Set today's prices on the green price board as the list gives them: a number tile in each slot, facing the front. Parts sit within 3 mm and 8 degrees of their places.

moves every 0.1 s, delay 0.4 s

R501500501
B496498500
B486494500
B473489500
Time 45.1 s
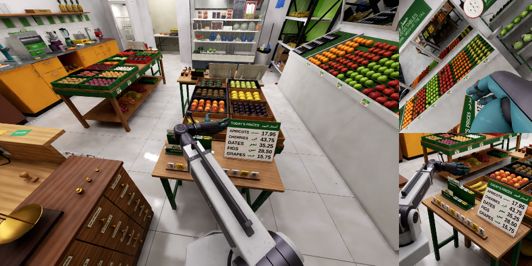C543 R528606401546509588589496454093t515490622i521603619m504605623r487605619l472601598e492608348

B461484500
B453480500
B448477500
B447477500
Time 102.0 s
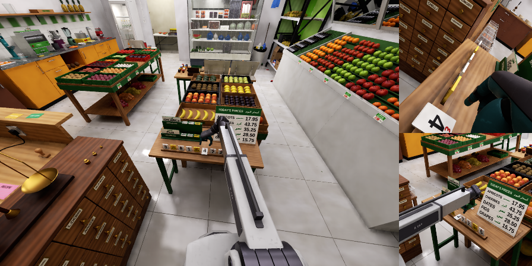C543 R513688426498599487401500513034t515511622i515584623m507537587r492531578l482532570e542636407

R501501500
hold
hold
hold
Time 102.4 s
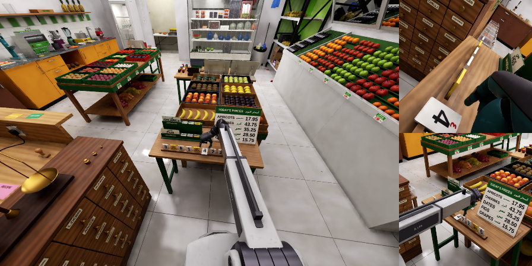C543 R513694426498599486401499513034t515511622i515584623m507537587r492531578l482532570e542641409

R501503500t500501500i500499500m500499500
R501507499t500506499i500494500m500499498r500500498l500500499
R502509498t500501500i500499500m500499500r499500500l500500501
R502509498
R501508498m500500501
R501507499500500499500
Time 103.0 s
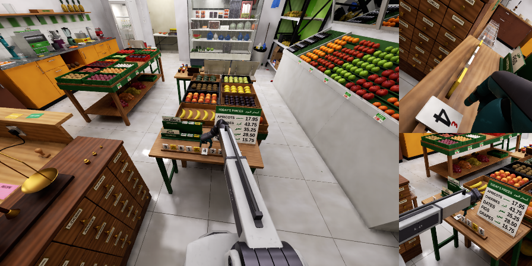C543 R513695426498599486401499513033t515512622i515583623m507536587r492531578l482532570e542642408

Rr500500499
R501501500
hold
hold
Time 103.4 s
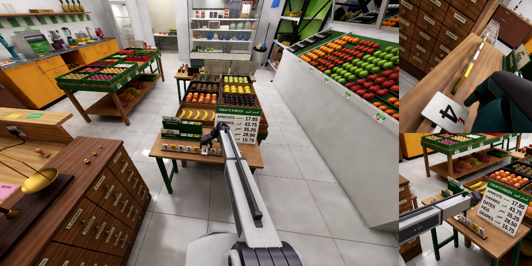C543 R513698425498599486401500512031t515513622i515583623m507536587r491531579l482532570e542645408

Rt500502500i500498500
Rt500505500i500494500
hold
Ri500495500
Ri500495500
Ri500495500
Rt500501500i500495500
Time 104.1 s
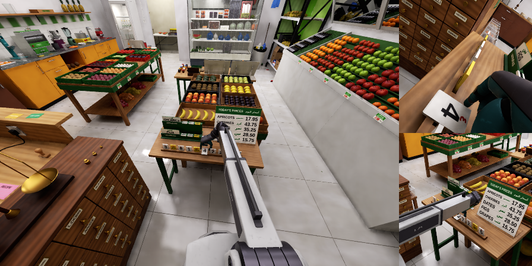C543 R513699425499599486401500513029t515514622i515580623m507536587r491531579l482532570e542646407

Rt500499500i500499500
Rt500505499i500495500m500500498r500500497l501500499
Rt501508498i501493499m500498496r501499496l502499496
Rm500498496r501499496
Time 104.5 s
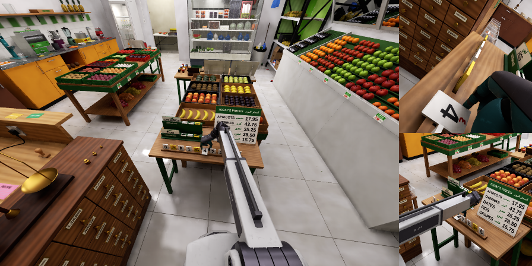C543 R513699425499599486401500513023t515517622i515575623m507536587r491531579l482532570e542646407

Rt501511499i501489499m500498496r500499496l502499496
Rm500498496r500499496l501499496
Rm500498496r500499496l501499496
Rm500499496r500499496l501499496
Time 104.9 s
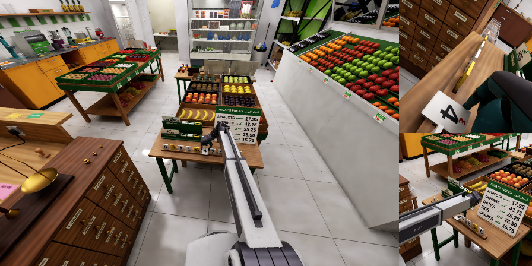C543 R513699425499599486401500513022t515517622i515573623m507536585r491531577l482532569e542646407

R500499500m500499496r500499496l501500497
R500492500501500501500i501491499m500499496r500499496
R501486500503500501500m500499496r500499496l500501498
R502486499509499502500
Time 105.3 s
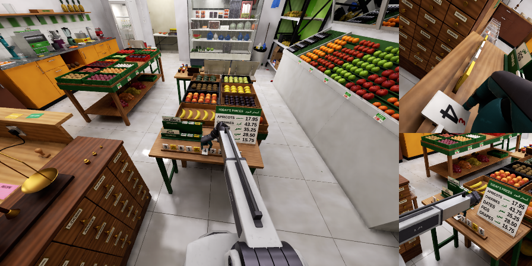C543 R513699425499599486401500513020t515518622i515572623m507533581r492530573l483531564e542646407

R501489498514498503500m500500497r500500496l500501499
R501491497517498503500
R501493497518498502500
R501494496518499502500m500501498r500500497
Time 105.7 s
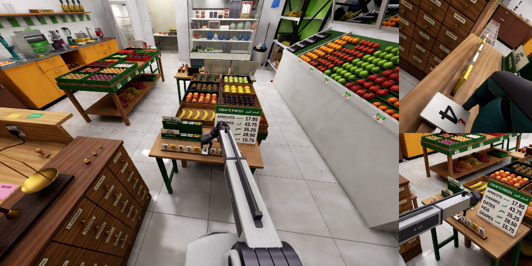C543 R513696425498599488401499513019t515517623i515572623m507532575r492528569l484530560e542643406

R501495497517500501500
R501496497518500500500
R501496497518500500500
R500495497518501499500
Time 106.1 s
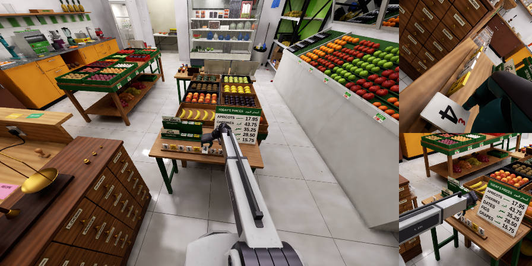C543 R513692424494599513401493508019t515518623i515572623m507532573r492528566l483531558e544640395

R500496497518501498500
R500496497517502497500
R500496497517503496500
R499495497517503495500
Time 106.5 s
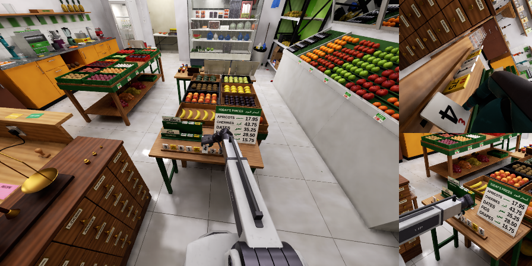C543 R513690424493593535401490506020t515518623i515572623m507533571r492528565l483531558e544641382

R499494498516503495500
R500494498514504495500
R500494498512504495500
R500497498507502497500
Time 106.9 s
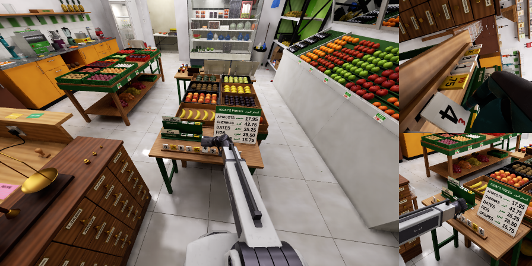C543 R513688423497581558400492506020t515518623i515572623m507533571r492528565l483531558e542643370

R500501499503501499500
R500502500
hold
hold
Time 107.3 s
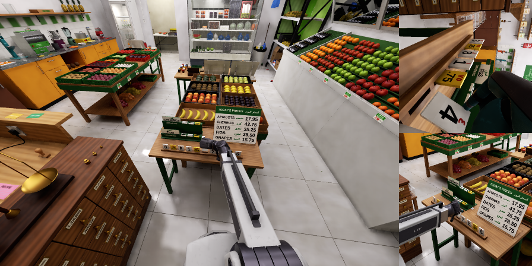C543 R513684423508564576401499511020t515518623i515572623m507533571r492528565l483531558e538644360

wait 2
R501502500
R501504499
R501505499
R500505500
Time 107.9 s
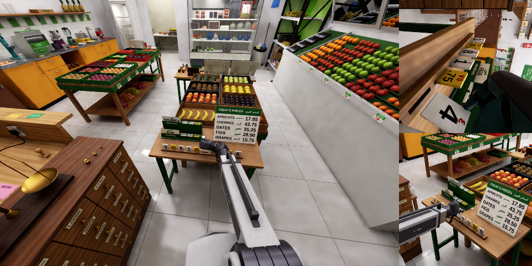C543 R513684423509562578401500512020t515518623i515572623m507533571r492528565l483531558e538645359

R500505501
R501505501
R501505500
R501505500
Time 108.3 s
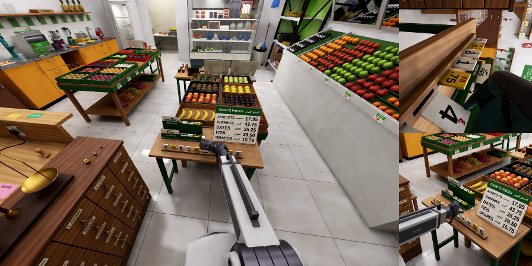C543 R513686422509562578401500512020t515518623i515572623m507533571r492528565l483531558e538646358

R501504500
R501502499
R500500497
R500500496
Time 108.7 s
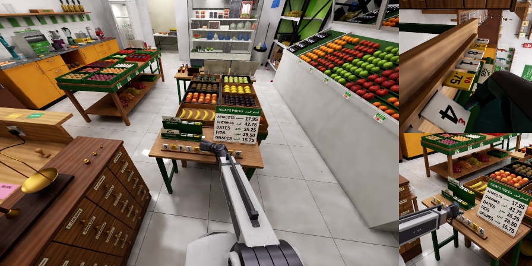C543 R513688422509562578401499512020t515518623i515572623m507533571r492528565l483531558e538648358

R500500496
R500500496
R500499496
R500500496
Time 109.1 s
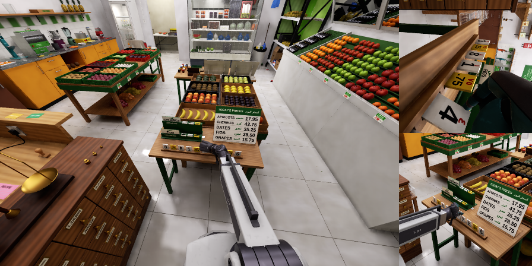C543 R513689421509562578401500512019t515518623i515572623m507533571r492528565l483531558e538648358

R500500496
R500500496
R500501495
R500501495
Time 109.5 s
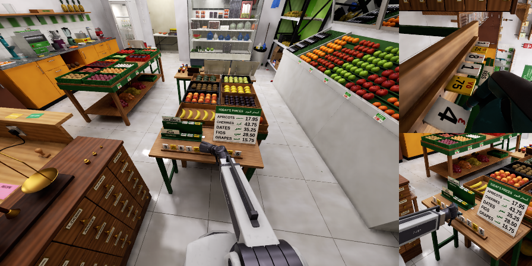C543 R512689419509562578401500512019t515518623i515572623m507533571r492528565l483531558e538648356

R501501496
hold
hold
hold
